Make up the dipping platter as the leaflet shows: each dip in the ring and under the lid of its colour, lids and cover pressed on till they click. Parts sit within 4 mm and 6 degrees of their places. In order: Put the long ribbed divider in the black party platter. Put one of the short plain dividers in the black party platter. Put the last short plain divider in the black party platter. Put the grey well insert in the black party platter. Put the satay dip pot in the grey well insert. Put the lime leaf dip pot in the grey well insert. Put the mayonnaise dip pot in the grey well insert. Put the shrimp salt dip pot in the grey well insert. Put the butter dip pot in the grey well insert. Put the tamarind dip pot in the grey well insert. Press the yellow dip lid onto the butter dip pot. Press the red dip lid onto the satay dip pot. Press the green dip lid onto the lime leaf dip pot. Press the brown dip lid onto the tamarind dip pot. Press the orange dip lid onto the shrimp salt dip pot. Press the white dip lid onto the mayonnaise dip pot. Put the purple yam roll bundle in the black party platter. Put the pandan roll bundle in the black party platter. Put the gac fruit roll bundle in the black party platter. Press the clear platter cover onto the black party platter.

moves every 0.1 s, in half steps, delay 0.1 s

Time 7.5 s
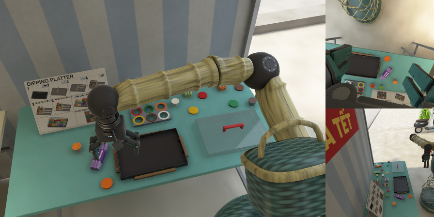C548 R459688377501600500401501490112e572642417

R500460500e500458500
R500458500e500458500
R500456500e500458500
R500458500e500458500
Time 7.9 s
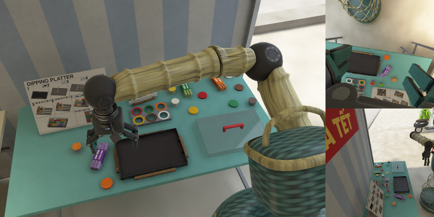C548 R459680377501600500401501490112e572633417

R500460500e500458500
R501460498e500460500
R501460498e500460500
R500462500e500460500
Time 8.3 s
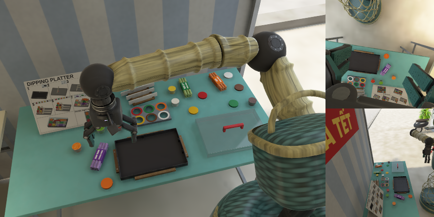C548 R459671377501600500401501490112e572624417

R500468500e499464502
R500474500e499468504
R500482500e499478502
R500490500
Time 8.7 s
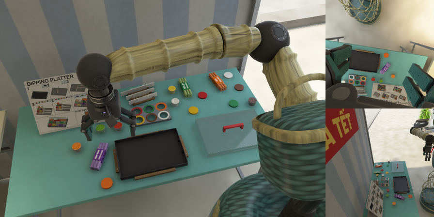C548 R459664377501600500401501490112e571617418

hold
hold
hold
R500498500502502501500
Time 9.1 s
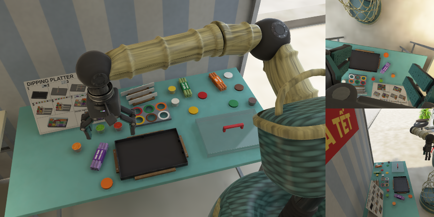C548 R459664377501600500401501490112e572617418

R500498500506518500500
R500500500515536500500
R501500498522554498500
R501498498527568496500
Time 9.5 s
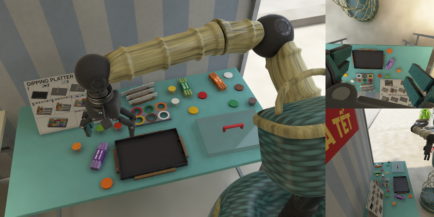C548 R459664378502600508400501509112e572612415

R500498500527572491500
R500498500526570489500
R502498501522558489500
R502498501514540491500
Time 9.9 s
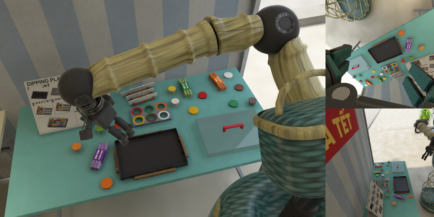C548 R459663378519595524422500562112e564596397

R502500501507522494500
hold
hold
hold
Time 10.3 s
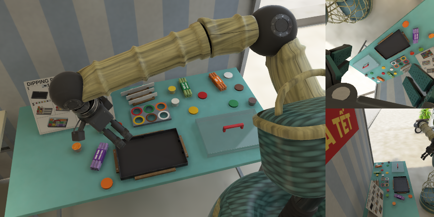C548 R459663378523594524428500570112e562594394

hold
Re496514516
Re493534534
Re491546539
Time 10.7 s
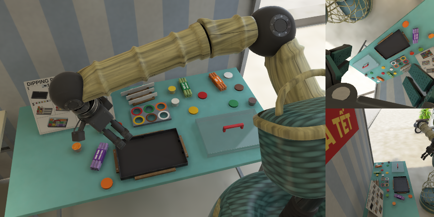C548 R459663378523594525428500569112e561598398

Re490548537
R500498500e488550536
Re486550535
Re487542527
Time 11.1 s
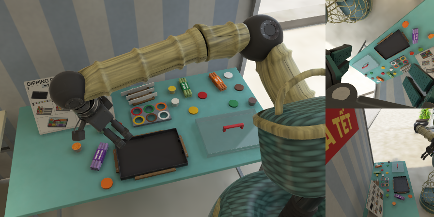C548 R459663378523594525428500569112e559609406

hold
hold
hold
hold
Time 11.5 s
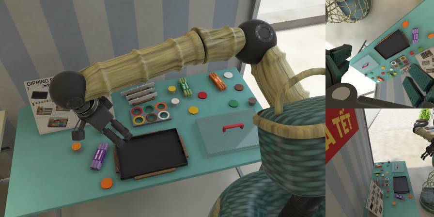C548 R459663378523594525428500569112e558611407

hold
hold
B503500505
B511500516
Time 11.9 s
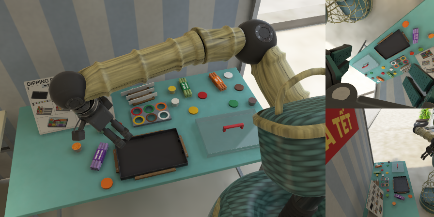C548 R459663378523594525428500569112e558611407

B521501530
R495504507 B530501544
B538502553
R498500499 B545502563
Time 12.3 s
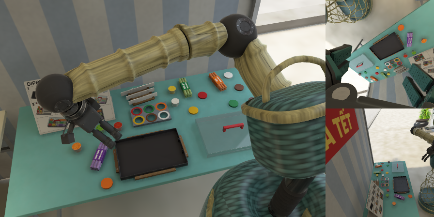C548 R447663377520594527419500559112e541611419

B548503568
R498500499 B550503573
B550503571
B549503569
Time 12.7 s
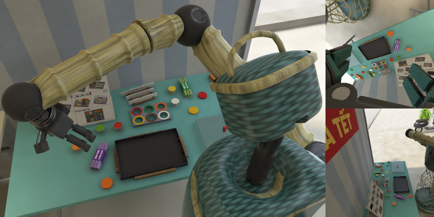C548 R429663372515594531410500543112e518611429

B543503561
B537502551
B529501540
R504498500 B519501527
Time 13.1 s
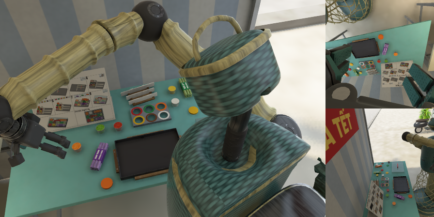C548 R412664364509594533403500525112e484611437

B509501513
hold
R505498498
hold
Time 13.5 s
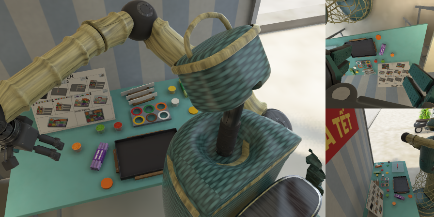C548 R410663363508594533403500523112e481611438

hold
R497500501
hold
hold
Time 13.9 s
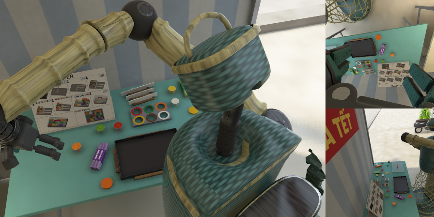C548 R410663363508594533403500523112e481611438

hold
hold
R504516527498504499460e525478514 B500500500
R512532556497508501460e551452524
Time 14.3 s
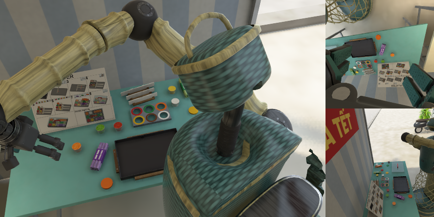C548 R410665365508594532403500524110e483609439

R517546586497510503460e560462545
R519554604495512502460e551498572
R519560611493514502479
R518562612493516502500
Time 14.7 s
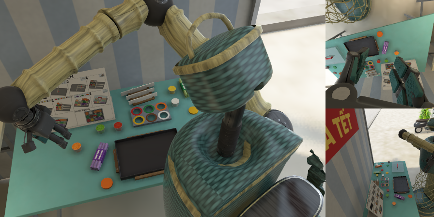C548 R414677386510595528406500533048e494607453

R519562611496516500500
R521560609496514500500
R521562609495514502500
R519562611495514502500
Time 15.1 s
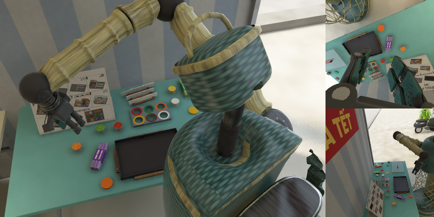C548 R419690410512597523410500544048e505615472

R518562612497514503500
R519562611497514503500
R519562609497514503500
R519562609497514503500
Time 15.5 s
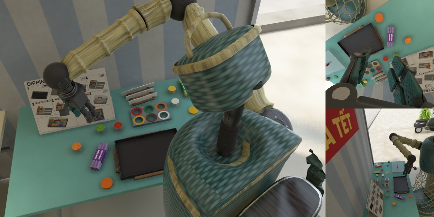C548 R422703432512597519415500552048e513622483

R519562611495514502500
R519560611497514503500
R519562611496516505500e557552551
R519560609496514505500
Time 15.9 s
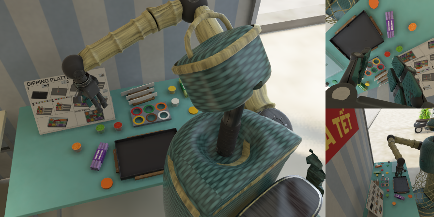C548 R426716456512598515421500561048e525632495

R519562609497514503500
R517560608499514504500
R517562610498514506500
R519562611496514505500
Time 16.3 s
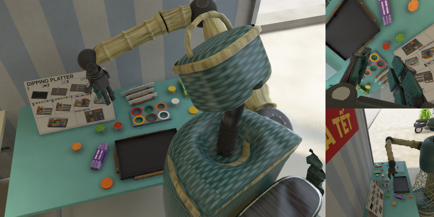C548 R431732483510599509429500570048e539645505

R520562613497514503500
R519562611499516504500
R517562610498516506500
R517560608498514506500
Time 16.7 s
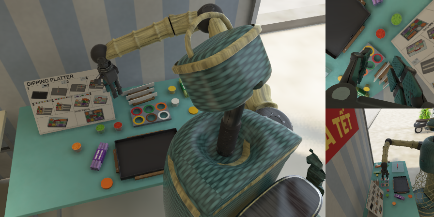C548 R435744505509599506437501577048e545653509

R517560608498514506500e522552515
R518562612500514506500e523552513
R517562610500514506500e515552510
R517562610499514504500
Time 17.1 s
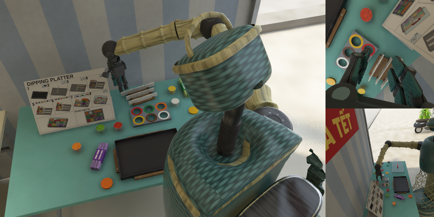C548 R439758530505600503445501584048e550664513

R517562610499514504500
R517564610500514506500
R516570605500514506500
R516572597500514506500
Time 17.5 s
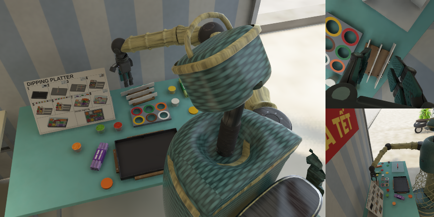C548 R443772554503600500454501589048e550676514

R510568568
R501554535503504503500
R496530509
hold
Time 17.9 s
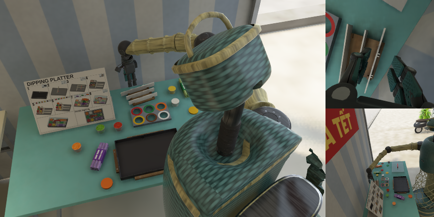C548 R446786567500600499460501591048e545688513

hold
R498498499
R502502501500500500482
R514514501
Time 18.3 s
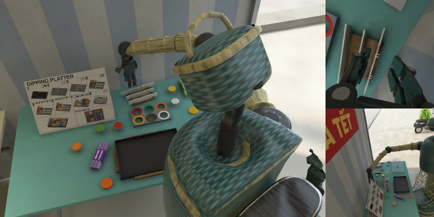C548 R445786567500600500460500591048e545688513

R531526504500502500500
R539538505
R539544505
R526544504
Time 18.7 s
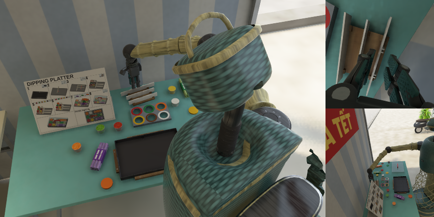C548 R453794568500600500460500592030e551691514

R510536502
R501524498501500498500
R501510498501500498470
hold
